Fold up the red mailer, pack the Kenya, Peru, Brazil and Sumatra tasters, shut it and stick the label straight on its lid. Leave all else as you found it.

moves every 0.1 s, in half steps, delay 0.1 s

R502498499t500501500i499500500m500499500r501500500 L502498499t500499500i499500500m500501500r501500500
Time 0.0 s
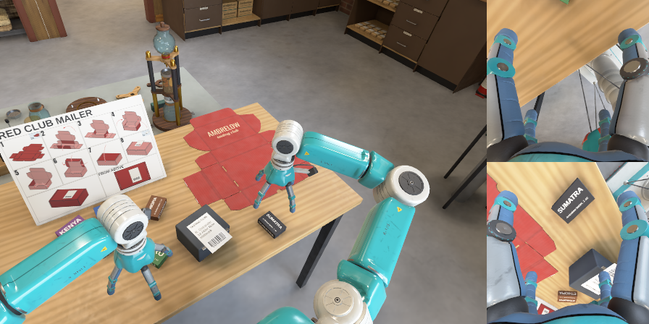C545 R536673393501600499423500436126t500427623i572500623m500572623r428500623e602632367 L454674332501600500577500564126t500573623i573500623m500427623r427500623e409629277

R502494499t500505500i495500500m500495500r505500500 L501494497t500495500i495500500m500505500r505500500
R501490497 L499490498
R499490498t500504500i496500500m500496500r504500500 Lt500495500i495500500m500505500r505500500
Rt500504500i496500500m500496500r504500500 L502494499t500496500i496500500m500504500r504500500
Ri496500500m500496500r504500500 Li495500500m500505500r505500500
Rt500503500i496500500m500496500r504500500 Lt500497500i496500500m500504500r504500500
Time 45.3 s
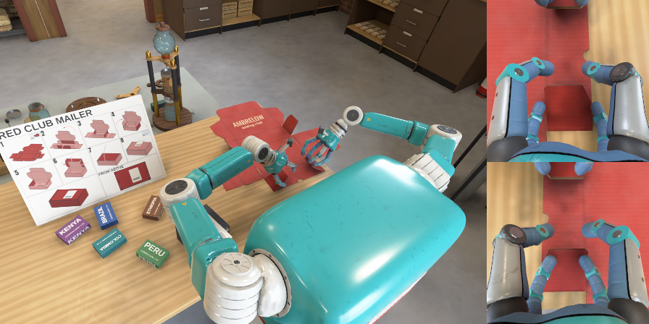C545 R578694457440573468512548587046t500471623i530500623m500530623r470500623e674649440 L553695443560574532579452463073t500530623i529500623m500444625r442500625e472656374

R530464516522500457500t500509497i486500495m500486495r515500495e484442524 L467462483477500544500m500507498r506500498
R537472522529500448500t500514495i479500492m500479492r522500492e475454525 L460472481472500554500m500511500r511500500
R539476521530500445500t500498501i503500501m500503501r497500501e470464527 L462474481470500555500m500512500r512500500
R539476521530500445500t500494503r491500504 L462474481470500555500m500513500r512500500
R536478520527500448500i513500505m500513505r487500505 L462480481473500552500m500512500r512500500
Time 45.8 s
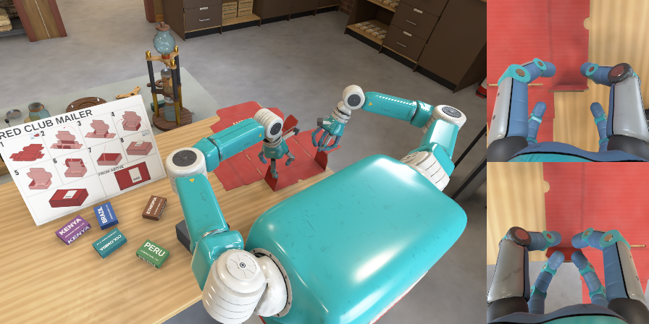C545 R588686463478597488526518595026t500478621i518500620m500517620r482500620e668637447 L544686438523597512594482471062t500528623i528500623m500453623r451500623e481634382

R522484511515500468500 L478482487485500532500m500512500r512500500
R509494501504500490500 Lm500512500r512500500
L499498498499500503500m500511500r512500500
Lt500497499i496500499m500503499r503500499
Lt500491497i487500496m500510497r510500497
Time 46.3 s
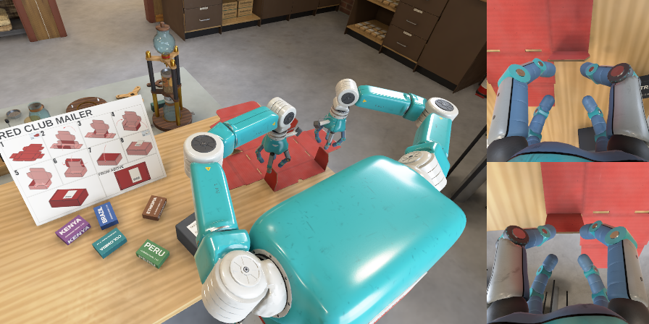C545 R592684465497600498528503596041t500473623i527500623m500527623r473500623e664636449 L539683436503600501596497472045t500528623i527500623m500469623r467500623e486629383

R499498498 Lt500500501i499500500m500501500r502500500
Lt500497499i495500498m500508498r509500498
R499510498 L507510501t500505502i507500502m500499502r501500502
R499530498 L518528508
R499546498 L521542509t500504501i506500502
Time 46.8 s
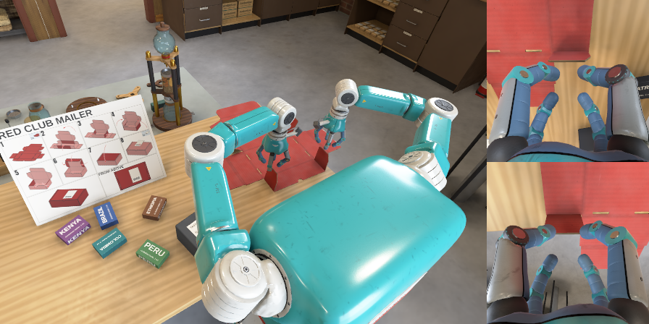C545 R592686465497600498528503596041t500473623i527500623m500527623r473500623e664638449 L540685436503600501596497471037t500525623i523500622m500474622r474500622e489631384

R501550497 L513548506r499500500
R501548497 L503550501
R502548499 L494552496
R502538499t500505500i495500500m500495500r505500500 L493538494t500495500i495500500m500506500r505500500
L496516495
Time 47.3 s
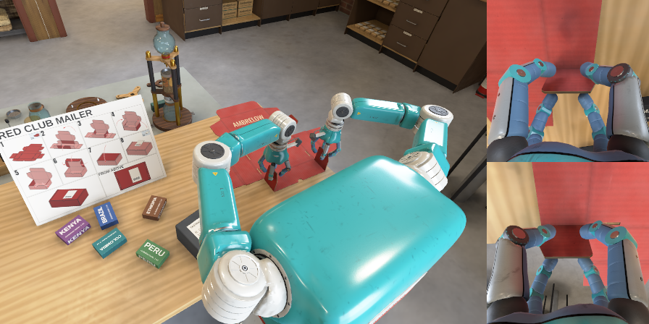C545 R592700465497600497528503596041t500473623i527500623m500527623r473500623e664644449 L541699437503600501596497472042t500528623i527500623m500472623r472500623e490638384

Rt500506500i495500500m500495500r505500500 Lt500495500i495500500
Rt500506500i495500500m500495500r505500500 L501498497t500495500i495500500m500506500r505500500
Rt500505500i495500500m500495500r505500500 Lt500495500i495500500m500506500r505500500
Rt500505500i495500500m500495500r505500500 Lt500495500i495500500m500506500r505500500
Rt500505500i495500500m500495500r505500500 Lt500495500i494500500m500506500r505500500
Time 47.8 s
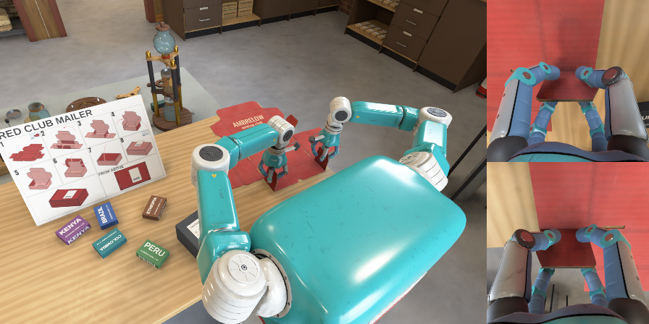C545 R592701465497600498528503596025t500481623i520500623m500520623r480500623e664644449 L541701437503600501596497472025t500519623i520500623m500481624r479500623e490638384

Rt500505500i495500500m500495500r505500500 Lt500495500i494500500m500506500r505500500
Rt500505500i494500500m500495500r505500500 Lt500495500i494500500m500506500r505500500
Rt500505500i494500500m500494500r506500500 Lt500495500i494500500m500506500r505500500
Rt500505500i494500500m500494500r506500500 Lt500495500i494500500m500507500r506500500
Rt500505500i494500500m500494500r506500500 Lt500495500i494500500m500507500r506500500
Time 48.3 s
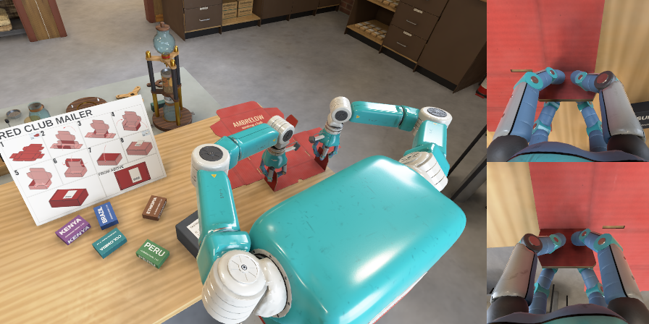C545 R592701465497600498528503596011t500489623i513500624m500513624r487500624e664644449 L541701437503600501596497472010t500512623i512500624m500489624r486500623e490638384

Rt500506500i494500500m500494500r506500500 Lt500495500i494500500m500505499r506500500
Rt500501499i494500499m500498499r503500499 Lt500500499i499500499m500502498r506500499
Rt500504498i494500497m500494497r506500497 Lt500498499i496500498m500506498r502500499
R500500500t500510494i486500491m500485491r515500491 Lt500492496i488500493m500514493r510500494
Rt500516490i479500485m500478485r522500485 Lt500485492i479500487m500522487r517500488
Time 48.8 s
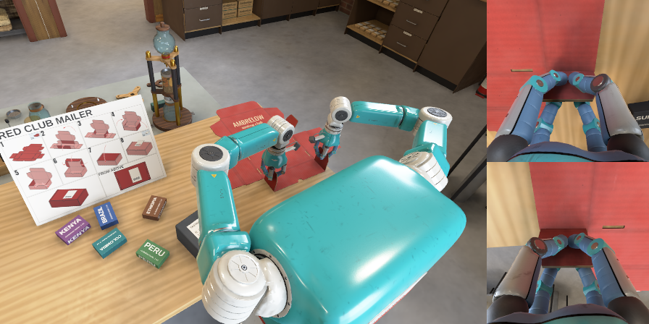C545 R592701465497600498528503596005t500491624i508500624m500510624r490500624e664644449 L541701437503600501596497472006t500510624i510500624m500491625r491500624e490638384

Rt500517489i478500484m500477484r523500484 Lt500482489i475500483m500526482r522500484
Rt500516490 Lm500526482r521500486
Rt500515490 Lt500484490i477500484r521500486
hold
hold
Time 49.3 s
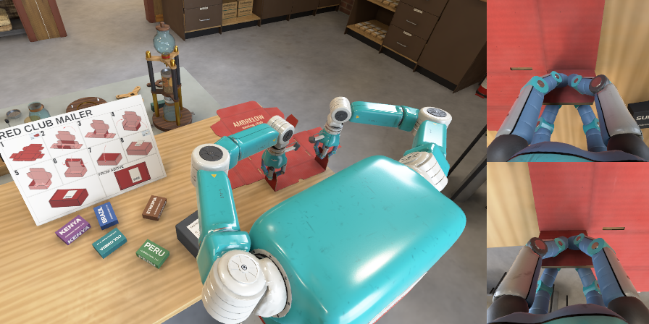C545 R592701465497600498528503596002t500493623i507500623m500508623r492500623e664644449 L541701437503600501596498472002t500508623i508500623m500492624r492500623e490638384

hold
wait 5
R491496493 L493498492
R472496483500498500500 L477498479500498500500
R459496478500496500500 L465498471500496500500
R456496477501496502500 L461498468499496498500
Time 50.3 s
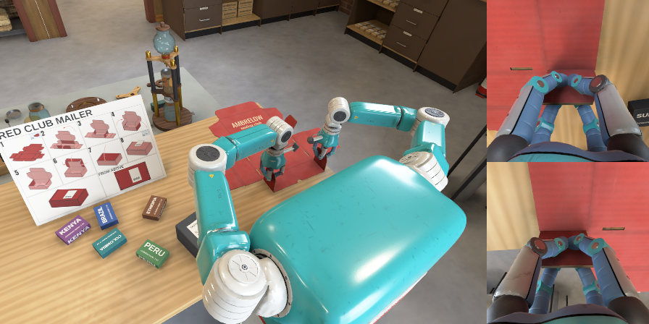C545 R588701463497600498527503596002t500493623i507500623m500508623r492500623e660646451 L538701434503600501596498473002t500508623i508500623m500492624r492500623e483638382

R456498477501496502500 L461498468499496498500
R458498476500496500500 L462498470500496500500
R458498476500496500500 L462498470500496500500
R456496477501496502500 L463498467500494500500
R456496477501496502500 L463498467
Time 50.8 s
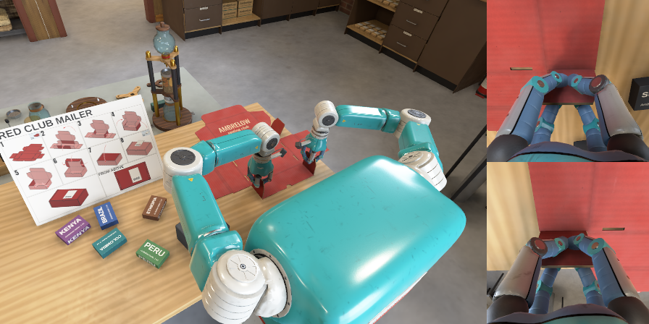C545 R576701457498600498523502597002t500493623i507500623m500508623r492500623e649651455 L527701426503600502597498477002t500508623i508500623m500492624r492500623e470638377

R457498474498496501500 L464498469499496498500
R467496481 L473498476
L487498488500498500500
R499498496501498502500t500508496i489500494m500489494r512500494 Lt500492495i488500493m500514492r511500494
Rt500500501i499500500m500500501r501500500 Lt500501500i499500500m500501500r501500500
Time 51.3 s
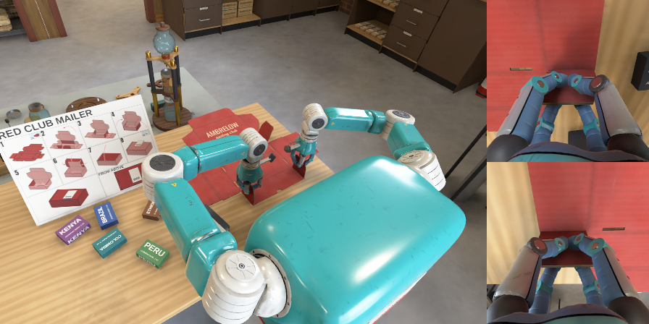C545 R568701453497600498521503598002t500493623i507500623m500508623r492500623e642654456 L520701420503600502598497480002t500508623i508500623m500492624r492500623e463637373

Rt500498500i501500500m500502500r498500500 Lt500502500i501500500m500498500r498500500
Rt500497499i502500499m500503499r497500499 L502498499t500502500i503500500m500497500r497500500
Rt500497499i503500499m500503499r497500499 Lt500503499i503500499m500496499r496500499
Rt500492500i508500500m500508500r492500500 Lt500508500i508500499m500490499r492500500
R500496500t500483500i519500500m500518500r482500500 Lt500516499i518500499m500481498r482500500
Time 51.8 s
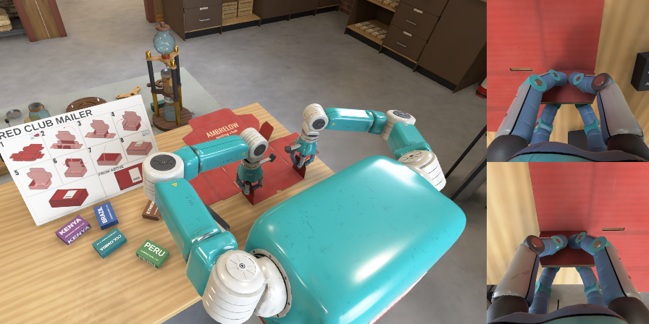C545 R568701452497600498520503598009t500489623i511500623m500512623r488500623e643654456 L520701420503600502598497480010t500512623i511500623m500489624r489500623e463637373

Rt500482500i520500500m500518500r482500500 Lt500518500i519500500m500481499r482500501
Rt500487500i514500500m500513500r487500500 Lt500512500i514500500m500487500
Lr493500500
hold
hold
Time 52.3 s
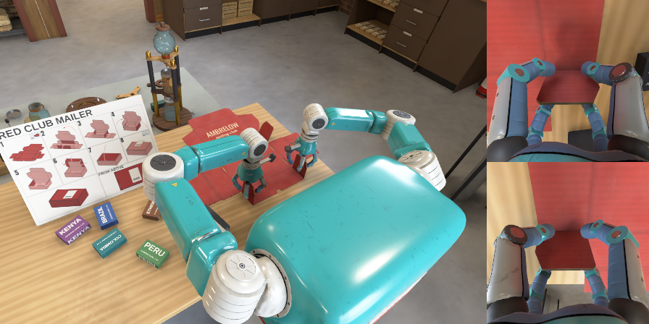C545 R568701453497600498520503598046t500470623i530500623m500530623r470500623e643654456 L520701420503600502598497480046t500530623i530500623m500470623r470500623e463637373

hold
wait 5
R500474500 L499476498
R500434500 L496436500
R495414515498502505500 L494420513503500497500
R488422539494506513500 L496432538509498490500
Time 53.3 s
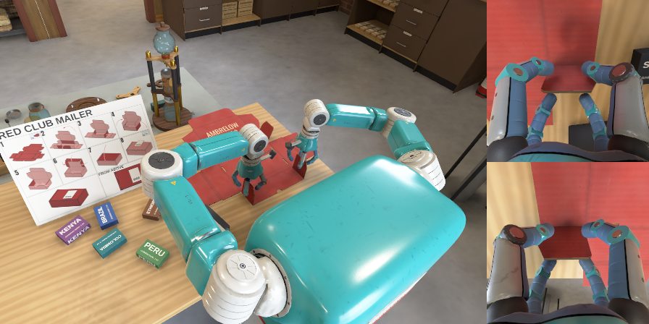C545 R568692453496600498520503598046t500470623i530500623m500530623r470500623e642648458 L519692421504600502598497480046t500530623i530500623m500470623r470500623e462632373

R481446566489510522500 L498460565514494481500
R475474583486510529500 L500490582519492473500
R473492593486512534500 L500514586524490469500
R471498595486514536500 L493528585526490468500
R471498594484514536500 L484542578528490467500
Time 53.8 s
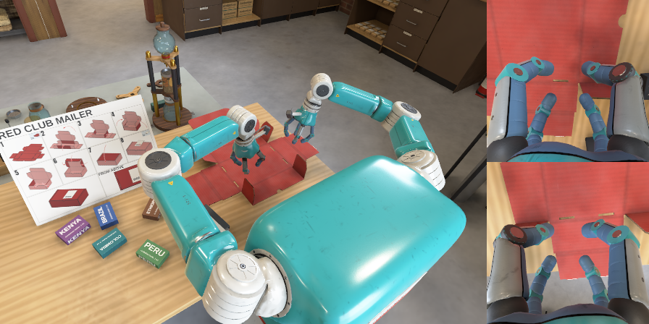C545 R561682474471595487527521594046t500470623i530500623m500530623r470500623e643649457 L519688441525595520596478484046t500530623i530500623m500470623r470500623e462638372

R472498591484512536500 L476554568528490467500
R472504591486514536500 L471562561526492468500
R472512591486514536500 L470562559525492466500
R471530583486514536500 L477558546520492475500
R474556569486514536500 L488546520511496489500
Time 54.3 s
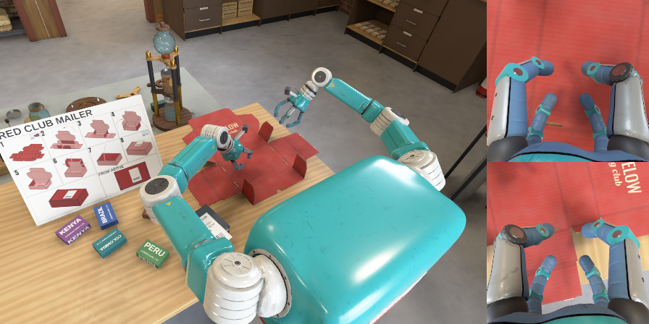C545 R551684499439576479526545585046t500470623i530500623m500530623r470500623e632656458 L512704460549576544587453484046t500530623i530500623m500470623r470500623e464659368

R482554546489512526500 L499528503
R493526520496506512500
R498506505499502503500 Lr497500502
Lm500496501r496500502
R502498499 Lm500495502
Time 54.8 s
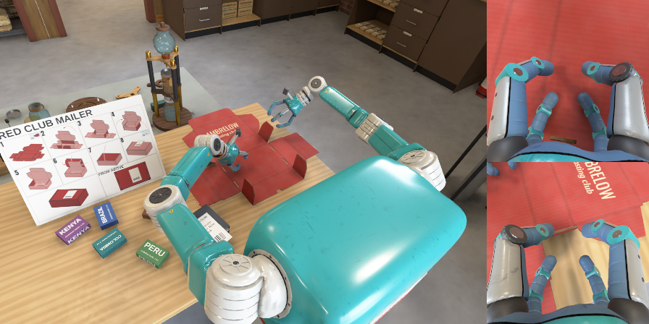C545 R547692507426564478524555580046t500470623i530500623m500530623r470500623e625660457 L511707462550573547586451484043t500530623i530500623m500473622r474500622e464660367

R483498490501500497500 Lm500494502r494500503
R449502471503500492500
R431504461503500492500 Lm500493502r493500503
R435502461500500496500 L503516497r492500503
R448506467501498497500 Lm500492503r491500503
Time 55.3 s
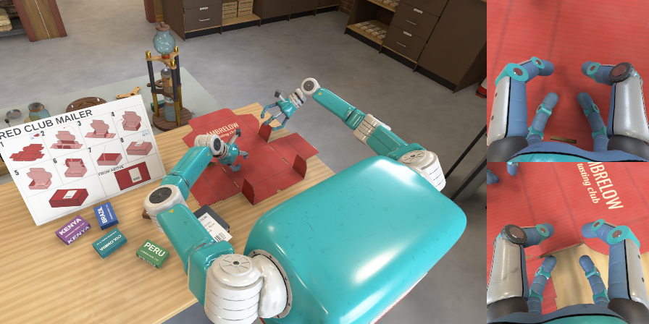C545 R536693500429568479526552581046t500470623i530500623m500530623r470500623e621661457 L511707462550573547586451483043t500530623i530500623m500473622r474500622e464660368

R457516472502500495500 Lm500491503r490500503
R462526476501500493500
R468532480 Lm500490503r489500503
R475536486500500496500 L489498489500498500500m500489503r488500503
R484540491501500493500r500500501 L466464475501492497500
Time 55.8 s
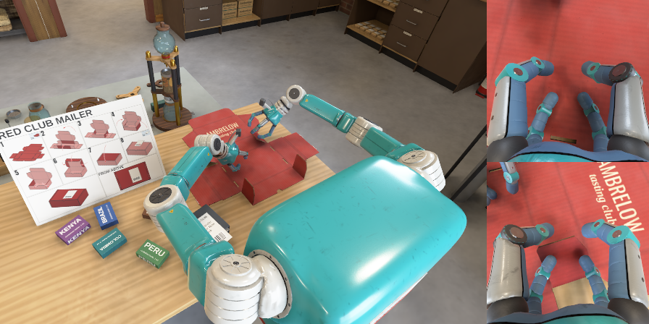C545 R525700493433571480528550582046t500470623i530500623m500530623r470500623e615664455 L511707461550573547586452483043t500530623i530500623m500473623r473500622e463660367

R491536493 L443436465501488497500m500490502r489500502
R496524495 L436422463503490497500m500501499r501500500
R503522497 L426438471503490497500m500506498r506500498
Rr495500502 L411464482503490497500r507500498
Rr493500503 L399484491503490497500
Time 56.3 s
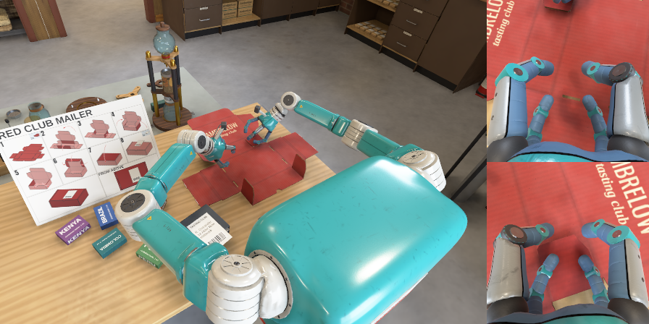C545 R524705492434573481529549582044t500470623i530500623m500528622r476500622e613665455 L493692454546570554586450491049t500530623i530500623m500467624r467500624e447654354

Rm500503502r492500503 L399496495503490497500r503500499
Rr490500503 L414520506503488497500m500501500
Rm500504502r489500503 L438554523503488497500m500501500r501500500
Rr488500504 L482560535501492497500
Rm500505503r487500504 L527530541502496499500
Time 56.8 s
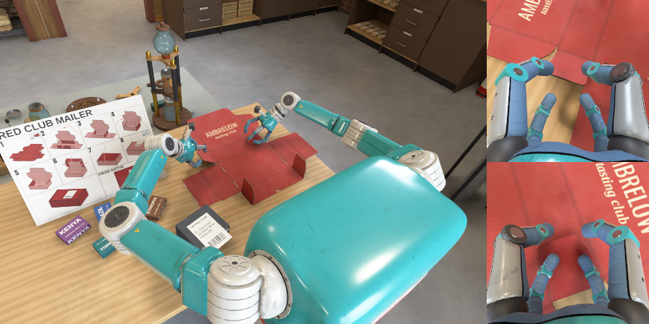C545 R523705492434573481529548582044t500470623i530500623m500527622r476500622e614665455 L471698455543567560585447498046t500530623i530500623m500470623r470500623e447659352

Rm500506503r486500504 L549496536
Rr485500504 L542474529499500503500
Rm500507503r484500504 L536466526
Rr483500504 L542468529
Rm500508503r482500504 L547478531
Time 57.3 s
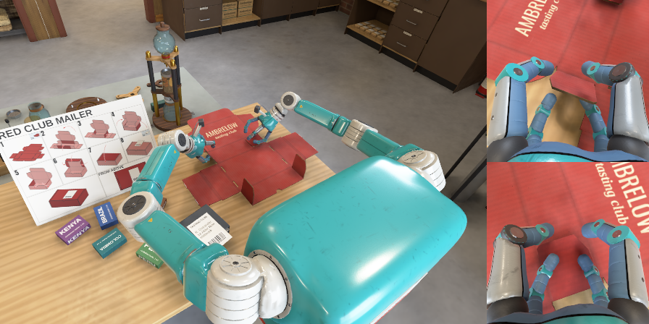C545 R524705492434573481530548582043t500470623i530500623m500527623r475500622e614665455 L482695464542567561585448499046t500530623i530500623m500470623r470500623e454655361

Rm500509502r481500504 L550490534498500501500r501500500
Rr480500504 L549504532496500501500
Rm500510502r479500504 L546516529497500503500
Rm500511502r478500504 L538526526495500504500
Rr477500503 L530534522495498504500
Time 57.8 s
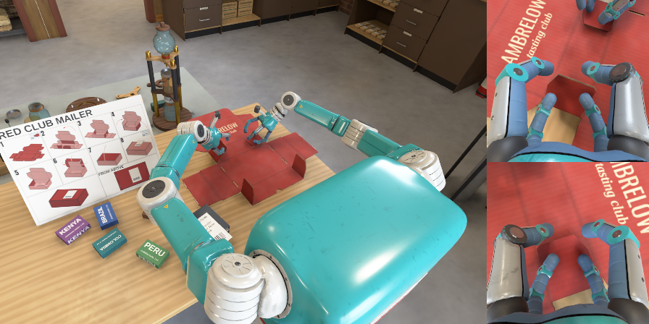C545 R523705492434573481529548582044t500470623i530500623m500527623r475500622e613665455 L495696472541570559586449500046t500530623i530500623m500470623r470500623e465654371

Rm500511502r476500503 L523538519495498504500
Rm500512502r476500503 L516540513495500504500
R501502497r475500503 L509532507
R503472497r474500503 L503518503
R504442499t500505500i495500500m500497501r498500502e509484507 L500494500r497500501
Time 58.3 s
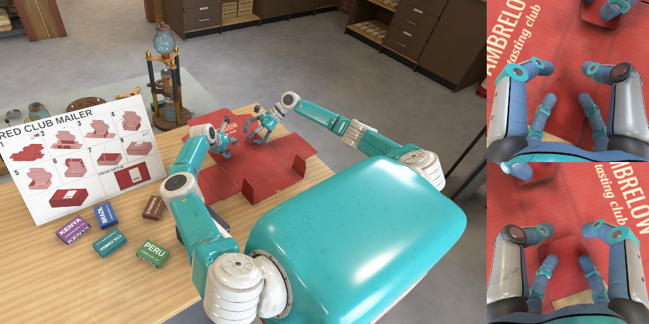C545 R523704492435573481530548582051t500470623i530500623m500534624r467500624e614664455 L500705476539573556587451502045t500530623i530500623m500471623r474500622e473656375

R501422502m500493499r507500499 L500464500
R503430481492510497500t500506500i495500500m500492499r502500498 L500436500t500495500i496500500m500504500r503500501
R508454445478526487500t500506500i495500500m500491499r504500498 L499426496500500500500m500505500
R511476425467538481500t500505500i495500500m500493499r508500499 L500434483497498499500t500495500i496500500m500505500
R506488418464542480500t500505500i495500500m500493499r506500499 L501452454491496495500t500495500i496500500m500505500r505500500
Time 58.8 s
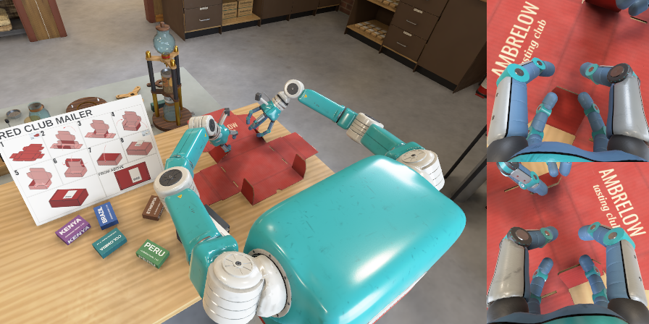C545 R525689485437575481543554572037t500478623i524500623m500528624r463500624e621660457 L500692476539573556587451503038t500525623i527500623m500474623r475500623e467648374

R499496416464542480500t500505500i495500500m500494500r506500500 L495466433489494494500t500495500i496500500m500505500r505500500
R494502416463542478500t500505500i495500500m500494500r505500500 L487474425486494493500t500495500i496500500m500505500r505500500
R493508419463542478500t500505500i495500500m500495500r505500500 L480482428486494493500t500495500i496500500m500505500r505500500
R490516420463542478500t500505500i495500500m500494500r505500500 L469492433486494493500t500495500i496500500m500505500r506500500
R484524422461542479500t500505500i495500500m500494500r505500500 L459500435486492493500t500495500i496500500m500505500r506500500
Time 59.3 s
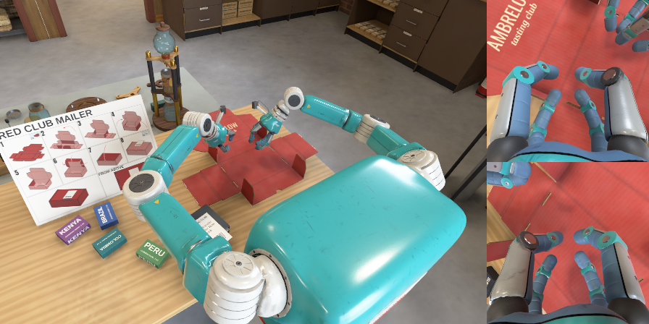C545 R525690463446581478576558528021t500485623i517500623m500519623r473500623e623661457 L496685458540577550584447513025t500518623i522500623m500480623r481500623e450645361

R482534428462542481500t500505500i495500500m500494500r505500500 L454506439486492493500t500495500i496500500m500505500r506500500
R479544437464542480500t500505500i494500500m500494500r505500500 L453508441486494493500t500495500i495500500m500505500r506500500
R477554447463542478500t500506500i494500500m500494500r505500500 L451510442486494493500t500495500m500505500r506500500
R481552462472532483500t500506500i494500500m500494500r505500500 L451510442487494494500t500495500i495500500m500506500r506500500
R491538482486516493500t500506500i494500500m500494500r505500500 L451508442487494494500t500495500i495500500m500506500r506500499
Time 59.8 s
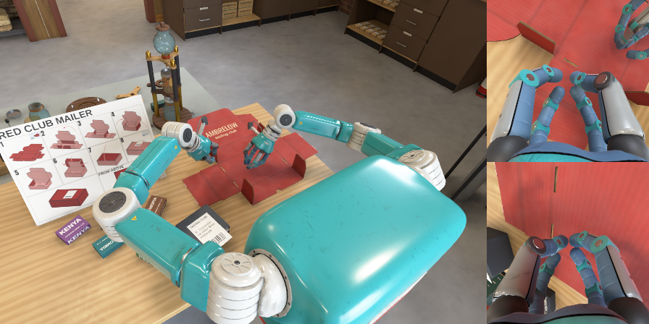C545 R519703445453583470588542478005t500493624i510500624m500511624r479500623e616669453 L483688441542580543579444526011t500511623i516500623m500487624r489500624e440646347

R500526496i493500499m500493499r506500499 L453510441486494493500t500495500i495500500m500506499r506500499
R502522499t500503499m500494499r506500500 L453514441486494493500t500495500i495500500m500506499r506500499
R500522500m500495499r505500500 L457524446487494494500t500495500i495500500m500506500
R502522499r505500500 L464538452487492494500i495500500r505500499
R501526497r505500500 L473554459486492493500i494500500m500505499
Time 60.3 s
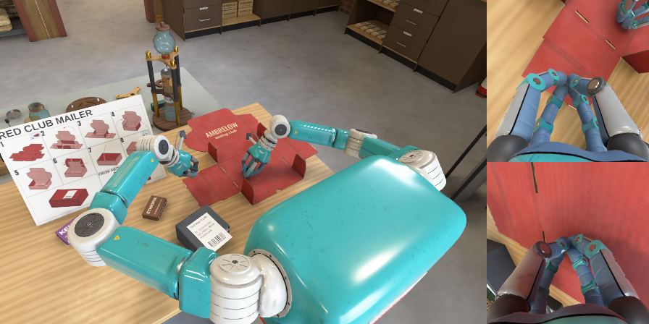C545 R518709444452582469587540473000t500494625i507500624m500506624r486500623e616672452 L471693426545582535574444538001t500506625i510500624m500492625r492500625e434648334

R501526497t500503498i497500499r506500500 L481566469486494493500i494500499
Rr505500500 L488554481490496496500t500495497i497500498m500506497r506500497
Rt500503498m500498499r506500499 L496524495t500494497i494500497m500508496r509500496
Rt500502498i498500499r507500499
Rt500505496i495500496m500494496r507500496 Lt500493496i493500496m500509495r510500495
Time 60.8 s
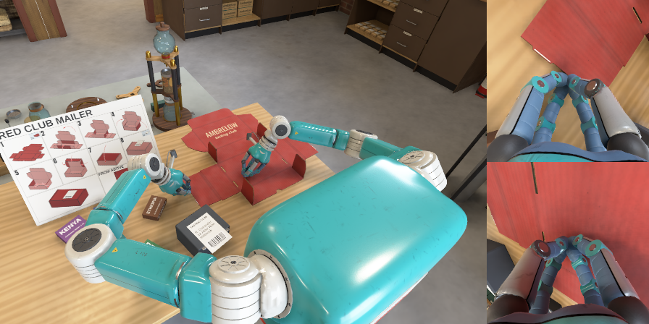C545 R518709444452582469587541473000t500494624i506500624m500506624r491500625e616672451 L467705419547583530569444545000t500506625i509500624m500493625r492500625e434653332

Ri495500497r507500496 L498498501
Rt500505497m500495497 Lt500494497r509500496
Ri496500498 Lt500494497r509500495
Rm500496498 L499498503
Rt500504498
hold
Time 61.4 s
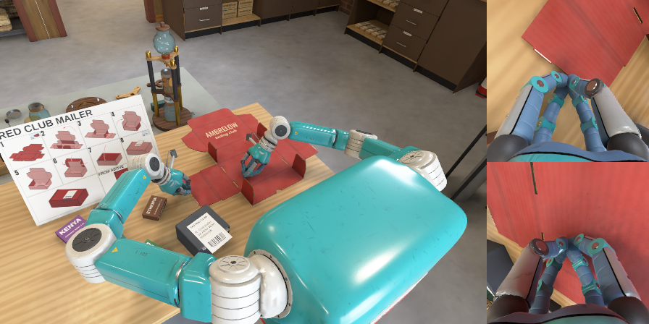C545 R518709444452582469587541473000t500494623i506500622m500505622r492500624e616672451 L467705420547583530569444545000t500506625i508500624m500494625r493500625e434653332

Ri497500499 Lt500494496
Rm500497498 Lr508500495
L498500501
Rt500503497 L500510500500498500500t500495497
Rt500503498i498500499 L500520500r508500496
Rm500498499 L500526500m500508496
Rt500503498i499500499 L501526502
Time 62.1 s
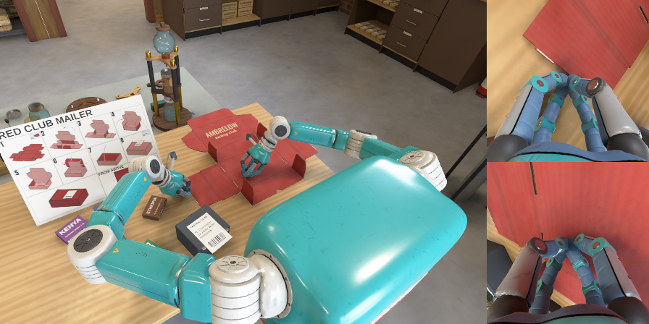C545 R518710444452582469587541473000t500493623i506500621m500506622r492500624e616672451 L467709420547583531569444546000t500506624i508500623m500494624r492500625e435655332

L501516502t500495497
Li494500497m500506496r508500496
hold
Lr507500496
L503510501
R504522499t500502499r505500497 L506508504
R504524499 L511506506
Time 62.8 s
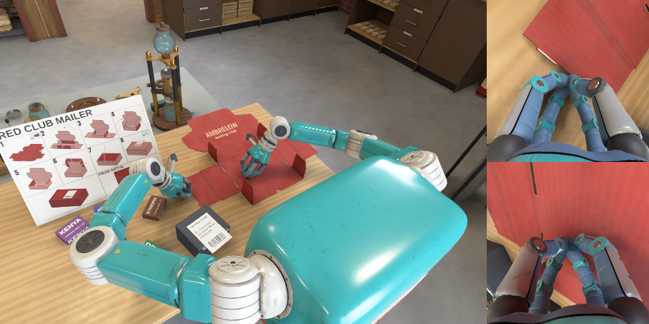C545 R518710444452582469587541473000t500493622i507500621m500505621r492500624e616672451 L467710420547583531569444546000t500506624i508500624m500495623r492500624e435655333

L516506509m500505497
Rt500502498 L517504510
L517502510r506500497
L520502512t500496497i495500497r506500497
Rt500502499 L517504510
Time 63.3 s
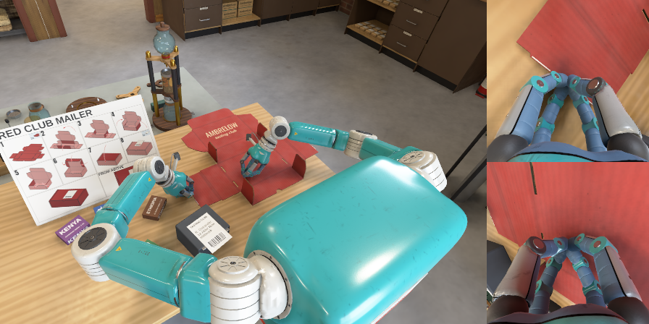C545 R518710444452582469587541473000t500493622i507500621m500505621r492500623e616672451 L469709422546583531569445546000t500506623i508500623m500494623r493500623e436655334

hold
Ri499500500 L511506506t500495497m500507497r505500497
hold
L511506506500502496500
L510502504509502486500r505500498
L510500504517500474500t500496498
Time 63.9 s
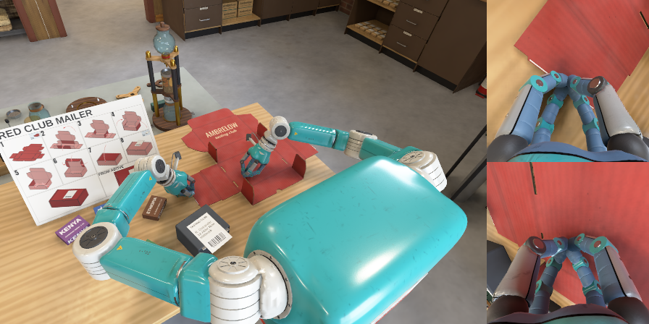C545 R518710444452582469587541473000t500493622i507500620m500505621r492500623e616672451 L470709422549581533567441545000t500506623i508500623m500493624r492500623e436656334

L510494503520500468500
L510488504521502466500m500508497r505500497
L510486504520502468500
L510484504519500471500m500512495
L514482507516500474500m500513495
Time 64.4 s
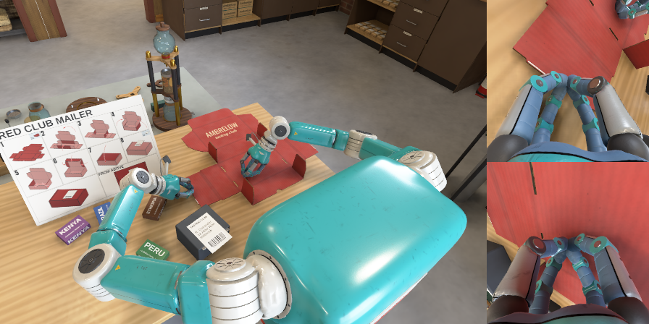C545 R518710444452582469587541473000t500493622i507500620m500505621r492500623e616672451 L469706422568558545548419533003t500506623i508500623m500490626r492500623e437666326

L516482509513502480500
L519482510508502488500t500497497m500510495
L522480513m500508496
L525478514500502500500
L527476515498502505500m500506497
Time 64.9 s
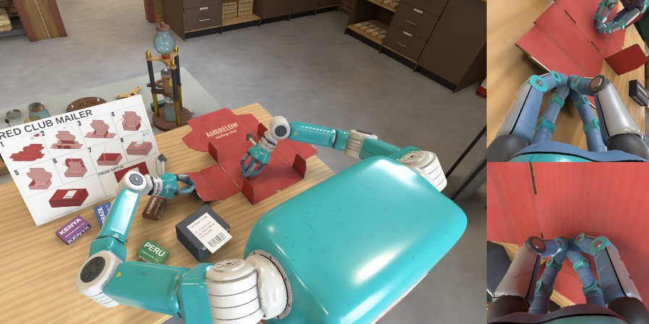C545 R518710444452582470587541473000t500493622i507500620m500505621r492500623e616672451 L471701423572550548541413528000t500507622i508500623m500495623r492500623e437667325

L530480516492502512500r504500498
Rr505500497 L530484516487500516500i496500498
L528486517486500519500
L526490516488502518500m500505497
L513496506500508515500t500504500i503500499m500497499r496500500
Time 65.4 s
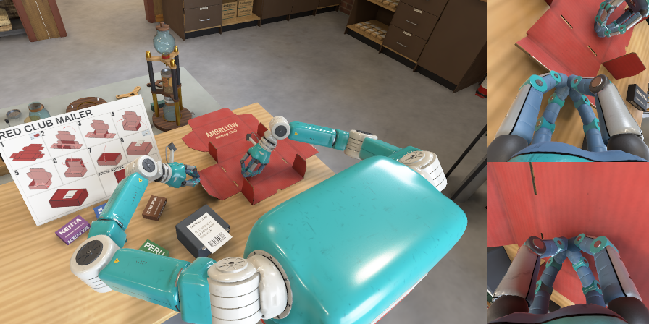C545 R518710444452582470587541473000t500493622i507500620m500505621r491500623e616672451 L475695426563564543554423536000t500507622i509500623m500495623r492500623e435658331

L498504494510516513500t500517501i515500501m500483501r482500502
L489504489513518512500t500524501i522500501m500475501r473500502
L483500490515518511500t500522501i520500501m500476501r477500501
L482500488516518509500t500512500m500485500r486500499
Rr504500498 L481504486516516509500r495500499
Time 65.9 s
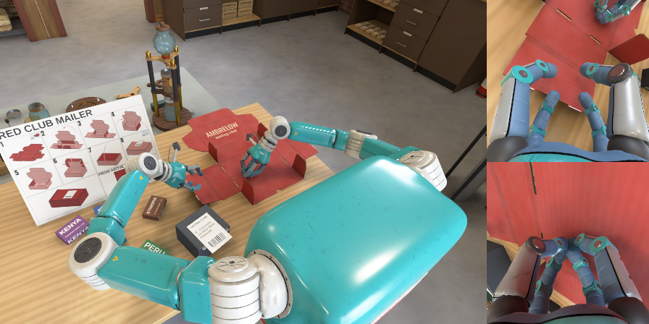C545 R518710444452582469587541473000t500493622i507500620m500505621r491500623e616672451 L473696423563566541566427517046t500531623i529500623m500472623r468500624e435658329

L484506487515516511500i502500500r500500499
L485508489515518511500t500499500
L485510489515518511500i499500500r502500500
L487514490515516511500
L491516493514516509500t500499500m500501500r502500500
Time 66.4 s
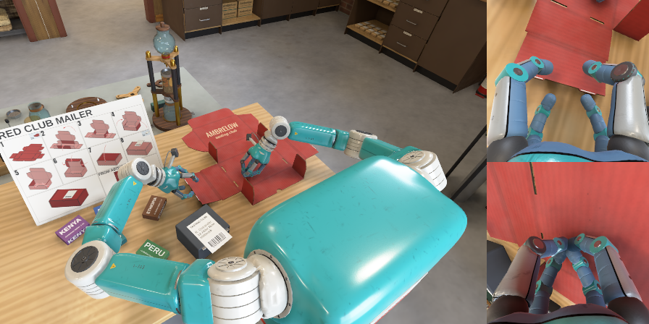C545 R518710444452582469587541473000t500493622i507500620m500505621r491500623e616672451 L469699420562567541575434495048t500531623i531500623m500469623r468500623e434660325

L493518494514518509500
L497520497515518511500
L500520500515516511500
L503520501517516510500r501500500
L504520500514516509500
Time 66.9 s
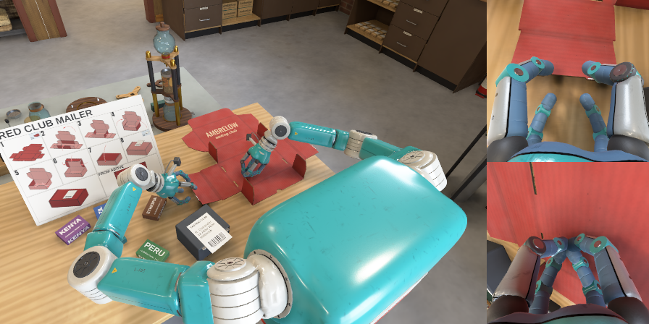C545 R518710444452582469587541473000t500493622i507500620m500505621r491500623e616672451 L468704419562567541578444473047t500530623i530500623m500470623r469500623e436664325

L503512501509510505500
hold
hold
hold
L506504504
L513506510
